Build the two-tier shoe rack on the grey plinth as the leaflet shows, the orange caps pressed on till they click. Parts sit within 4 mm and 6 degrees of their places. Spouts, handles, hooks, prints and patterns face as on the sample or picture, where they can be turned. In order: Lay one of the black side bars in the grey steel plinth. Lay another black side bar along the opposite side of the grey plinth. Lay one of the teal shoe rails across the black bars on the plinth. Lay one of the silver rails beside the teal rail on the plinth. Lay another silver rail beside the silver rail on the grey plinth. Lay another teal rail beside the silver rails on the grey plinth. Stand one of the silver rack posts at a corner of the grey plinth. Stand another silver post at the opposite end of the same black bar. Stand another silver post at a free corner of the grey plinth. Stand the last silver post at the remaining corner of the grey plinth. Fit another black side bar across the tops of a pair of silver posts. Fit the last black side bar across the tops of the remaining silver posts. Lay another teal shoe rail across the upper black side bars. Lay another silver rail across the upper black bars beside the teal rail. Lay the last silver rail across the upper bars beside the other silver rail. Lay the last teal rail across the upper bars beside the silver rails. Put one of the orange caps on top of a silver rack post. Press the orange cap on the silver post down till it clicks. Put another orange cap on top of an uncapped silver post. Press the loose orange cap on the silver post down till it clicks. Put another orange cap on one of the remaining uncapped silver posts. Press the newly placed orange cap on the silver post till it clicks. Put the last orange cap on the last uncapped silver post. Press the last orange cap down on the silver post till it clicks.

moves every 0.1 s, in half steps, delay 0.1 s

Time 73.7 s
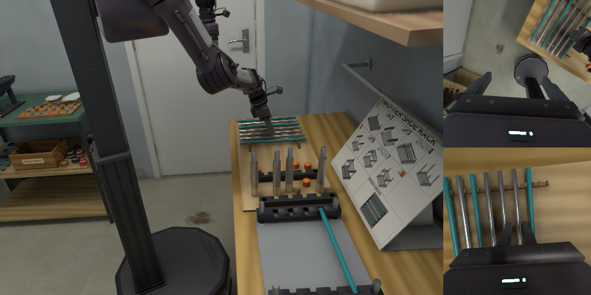C529 R539646532534594500499500400023e490559454 L482578585500600500539500408110e426483625

hold
hold
R500514496500498500500
R499530494e508494521
R498536497500500500500e506492526
R500530500e502496527
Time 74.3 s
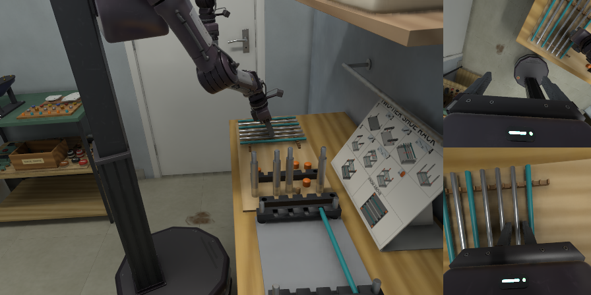C529 R540651531534594499500499400023e491558457 L482577585500600500539500408110e426483625

R499518498
hold
hold
R498498497500500500484
hold
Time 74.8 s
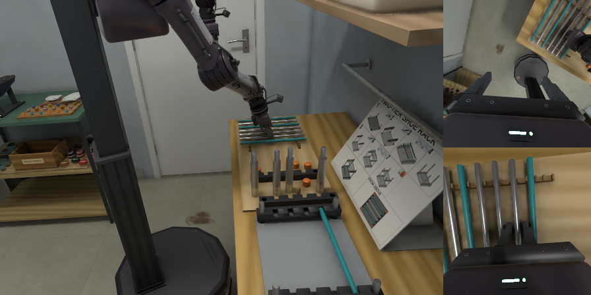C529 R540654532534594499500500400023e491558458 L482578585500600500539500408110e426483625

hold
hold
hold
hold
hold
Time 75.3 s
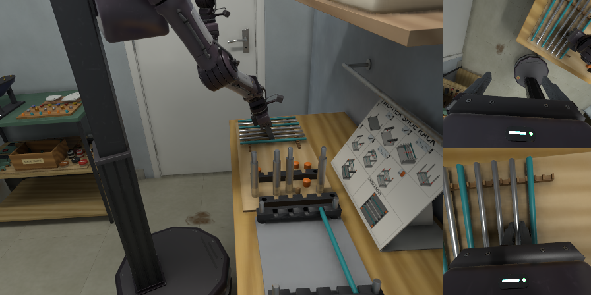C529 R540654532534594499500499400011e491558458 L482578585500600500539500408110e426483625

hold
R499480498500500500504
R498462497
R498442485
R500428469
R504428444500504500500
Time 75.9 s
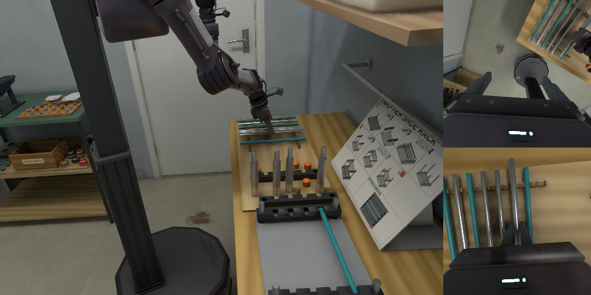C529 R540642529534594499500499400011e491559449 L482578585500600500539500408110e426483625

R504436421500510500500
R506442408500516500500
R506446404500520500500
R504448405499524498500
R504450405499528498500
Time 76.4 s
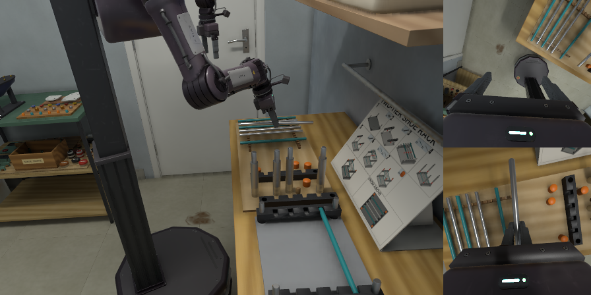C529 R541626505534594495484500401011e481561429 L482578585500600500539500408110e426483625

R504450405498532501500
R504448405498534501500
R504450409500536500500
R503454412500536500500
R501460416499536498500
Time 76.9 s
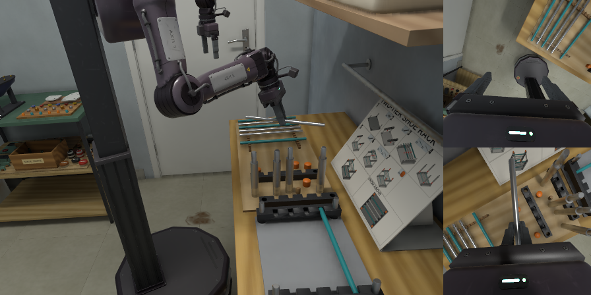C529 R542612480530594484454500411011e466562421 L482578585500600500539500408110e426483625

R502466417499536498500
R502474417498536501500e468504505
R500480418498536501500e470504508
R500486421499534498500
R500492421500534500500
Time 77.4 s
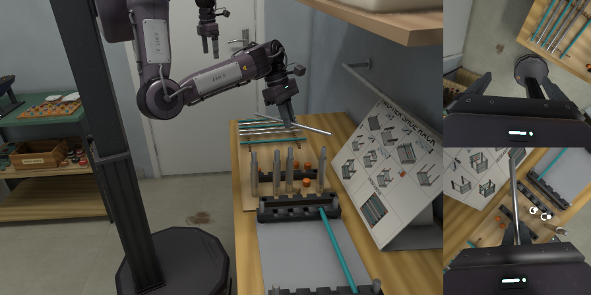C529 R543605457523594474427500432011e456562420 L482578585500600500539500408110e426483625

R501496420500536500500
R501498420500536500500
R500500418499534498500
R501500416499534498500
R501500411500536500500
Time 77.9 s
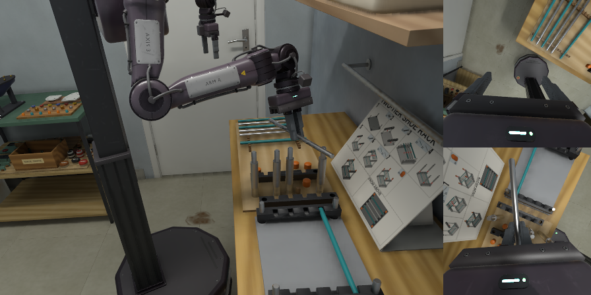C529 R544605434514594468408500461011e451562421 L482578585500600500539500408110e426483625

R500502407500536500500
R503506403497532499500
R502514401497532499500
R501530404500528500500
R502548410500522500500
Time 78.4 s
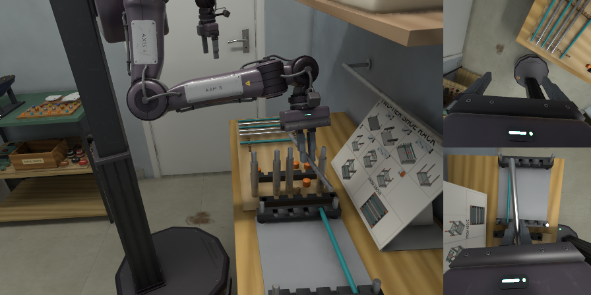C529 R544609408503594466400500491011e452562422 L482578584500600500539500408110e426483625

R502564422499516498500
R502572429499510498500
R501578434
R503580438
R502582448499500498500e530494484
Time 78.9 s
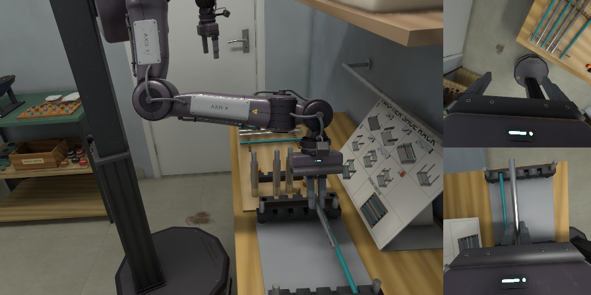C529 R545630388500594465400500500011e457562420 L482577584500600500539500408110e426483625

R502578460e532494483
R500562477
R499540494
R498520501
hold
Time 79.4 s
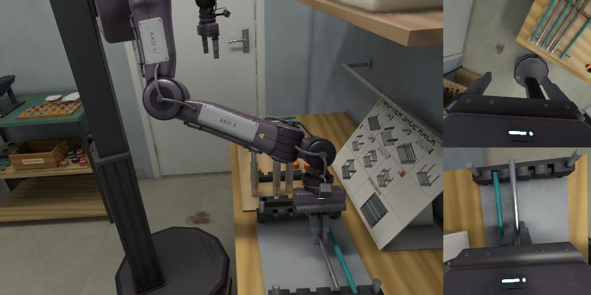C529 R546645382500594465400500501011e462561418 L482577584500600500539500408110e426483625

hold
hold
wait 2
R497498502
hold
hold
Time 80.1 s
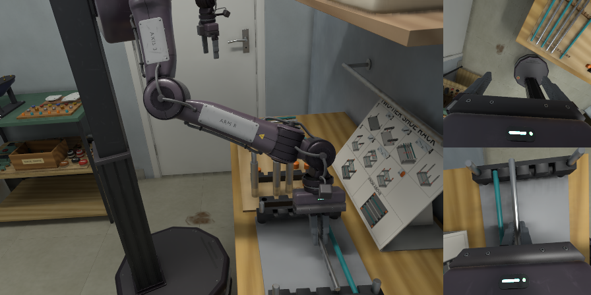C529 R546645382500594465400500500011e462561418 L482577584500600500539500408110e426483625

hold
R499504503503500501500
R498510504
R497514502
R496516500
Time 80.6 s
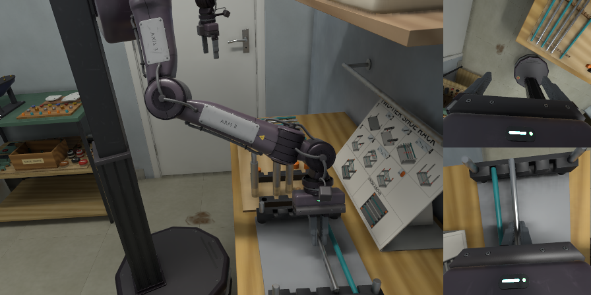C529 R545647383500594466400500500011e463561419 L482577584500600500539500408110e426483625

R497518499
R498518501
R497510499
hold
hold
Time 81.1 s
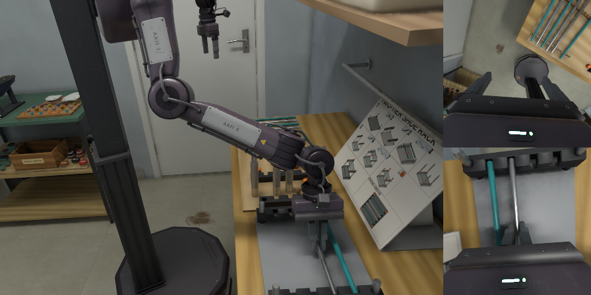C529 R545651382500594466400500500011e465561419 L482577584500600500539500408110e426483625

hold
R498500501500500500512
hold
hold
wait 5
R498480501
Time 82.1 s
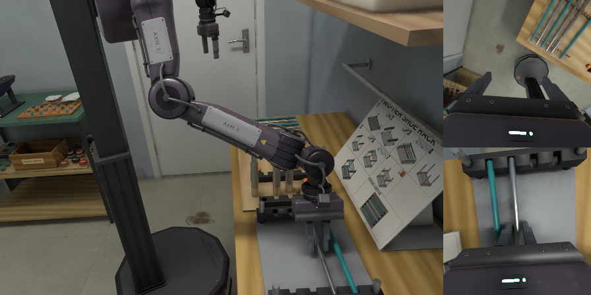C529 R545651383500594466400500500023e465561419 L482577584500600500539500408110e426483625

R497460507
R495446531
R495438559500498500500
R496438579500492500500
R495444589500486500500
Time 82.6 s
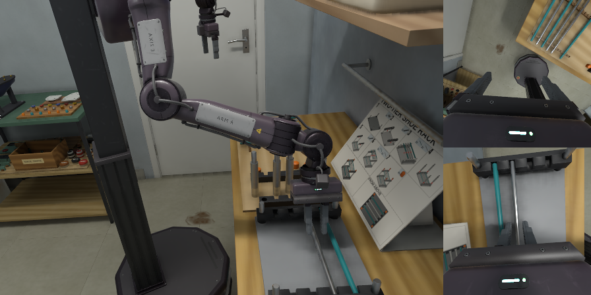C529 R545638392501594466400500499023e457562421 L482577584500600500539500408110e426483625

R494446592500480500500
R494446592501476502500
R495446594501474502500
R497446593500472500500
R497446593500468500500
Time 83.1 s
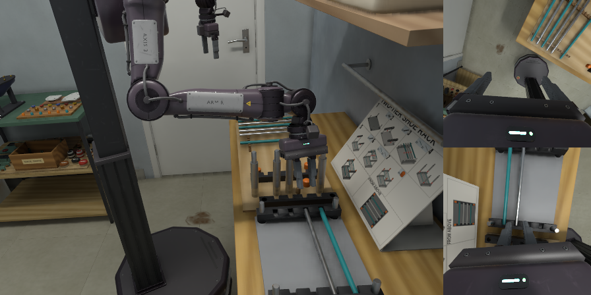C529 R544623418508594467403500477023e451561420 L482578584500600500539500408110e426483625

R496450591500466500500
R498458590500466500500
R497468588501464502500
R497480585500464500500
R497492585500464500500
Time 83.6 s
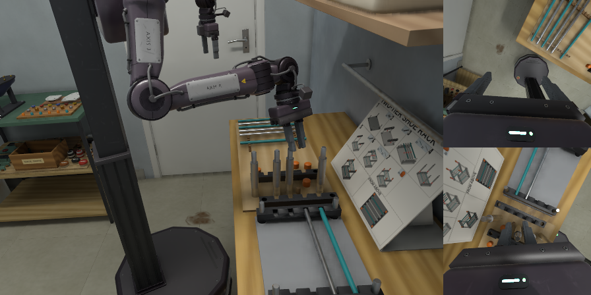C529 R544612441517594470414499449023e452561418 L482578585500600500539500408110e426483625

R497504585502464499500
R496514584503464501500
R496524584501464502500
R496530584500464500500
R495532586502464499500
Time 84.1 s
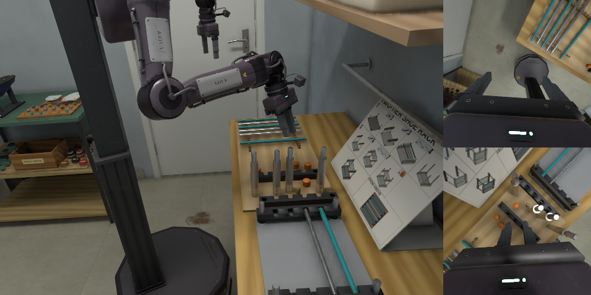C529 R543615468527594478439499420023e463561417 L482578585500600500539500408110e426483625

R495534586502464499500
R494538592502464499500
R493538595503464501500e556502536
R493538597501466502500e557502545
R494540599501468502500
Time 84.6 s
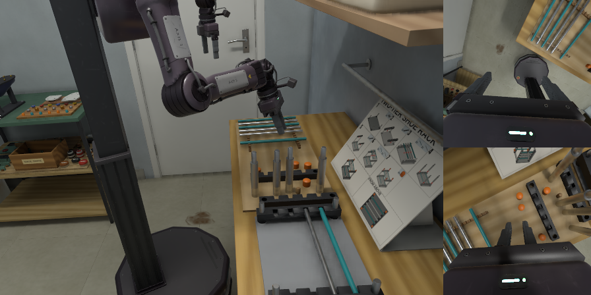C529 R542626493533594489470499405023e478561425 L482578585500600500539500408110e426483625

R493540602502470499500
R492540600502472499500
R493540597503476501500
R493538597503482501500
R492538596502490499500
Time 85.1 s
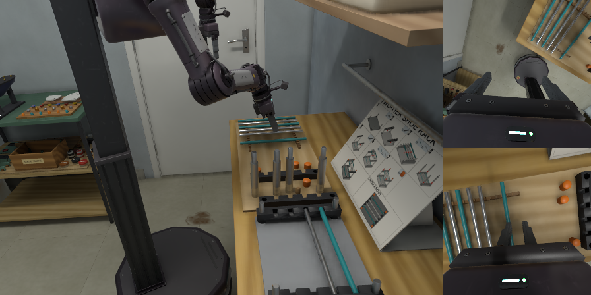C529 R541638522534594498496499400023e489560445 L482578585500600500539500408110e426483625

R494534587502496499500
R495524566
R494516541
R496508516
R498500501500498500500
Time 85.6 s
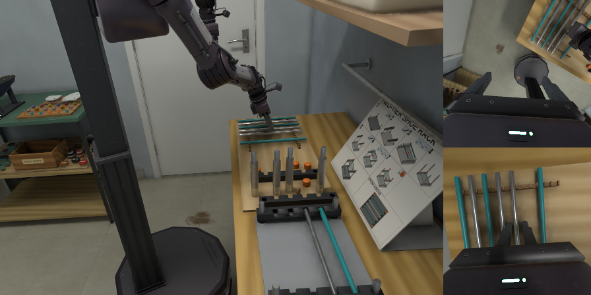C529 R539646541534594499499500400023e490558463 L482578585500600500539500408110e426483625

hold
hold
hold
hold
R499516498
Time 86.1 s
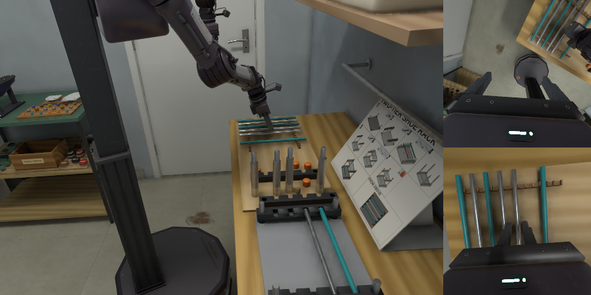C529 R540646541534594499500499400023e490558463 L482578585500600500539500408110e426483625

R500532496500502500500
R500534496
R499530498
R498518497
hold
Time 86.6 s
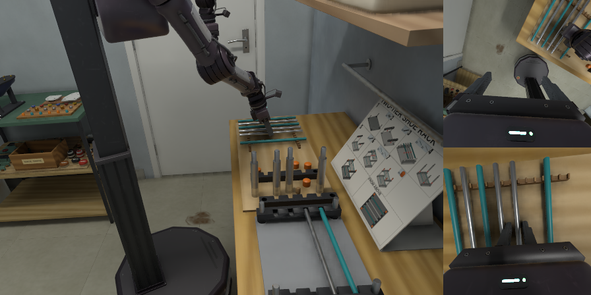C529 R540653540534594499499499400023e489557469 L482578585500600500539500408110e426483625

hold
R500498496500498500484
hold
hold
hold
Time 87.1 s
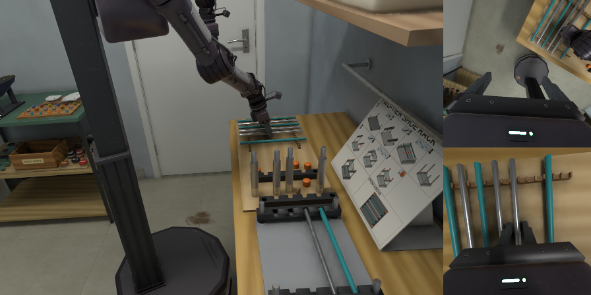C529 R540654540534594499500499400023e489557469 L482578585500600500539500408110e426483625

hold
hold
hold
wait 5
R498478497
R499458494
